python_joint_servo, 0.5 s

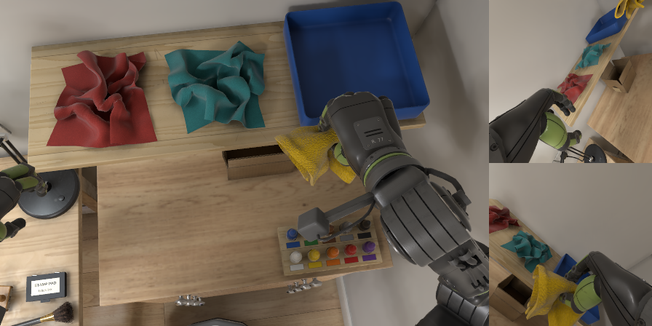R joints 95 58 -38 107 67 -100 32, 480 -321 495, 36 -3 -93, 93 4 36, 12, tips 15 22 125, 25 50 126, 7 50 127, -10 43 56, -22 42 51. L joints 94 37 -45 106 76 -96 26, 476 122 447, 22 -3 -98, -80 57 -19, 37, tips 15 -21 124, 23 -72 125, 7 -73 125, -10 -40 66, -22 -39 60. Torso joints 469. Base. Camera 277 -144 1044, 31 -8 -95, -22 -98 1
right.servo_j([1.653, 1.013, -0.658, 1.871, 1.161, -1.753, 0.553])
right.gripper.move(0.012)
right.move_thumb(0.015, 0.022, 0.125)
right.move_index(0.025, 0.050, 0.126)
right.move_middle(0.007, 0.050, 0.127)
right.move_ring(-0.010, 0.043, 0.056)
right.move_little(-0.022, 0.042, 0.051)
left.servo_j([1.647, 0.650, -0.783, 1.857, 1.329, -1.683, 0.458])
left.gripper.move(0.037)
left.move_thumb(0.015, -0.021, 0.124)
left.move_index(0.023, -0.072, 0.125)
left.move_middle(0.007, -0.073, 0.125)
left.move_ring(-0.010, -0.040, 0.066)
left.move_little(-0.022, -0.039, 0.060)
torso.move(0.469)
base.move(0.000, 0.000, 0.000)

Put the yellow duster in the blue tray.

right.servo_j([1.705, 0.944, -0.700, 1.534, 1.052, -1.688, 0.369])
right.gripper.move(0.000)
right.move_thumb(0.018, 0.056, 0.113)
right.move_index(0.018, 0.033, 0.118)
right.move_middle(0.004, 0.032, 0.116)
right.move_little(-0.021, 0.041, 0.051)
left.servo_j([1.646, 0.651, -0.783, 1.858, 1.330, -1.682, 0.458])
left.move_index(0.024, -0.073, 0.126)
left.move_middle(0.007, -0.072, 0.125)
left.move_little(-0.021, -0.039, 0.059)
